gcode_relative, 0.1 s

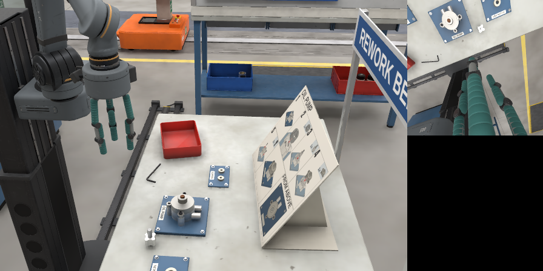R 307 -291 257, 0 -1 -100, 37 -93 1, 58. Camera 599 -1120 794, -8 85 -52, 100 9 -1

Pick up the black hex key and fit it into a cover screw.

G91 G1 X4.6 Y25.0 Z-5.5 A-0.1 B0.0 C3.6 S30.0
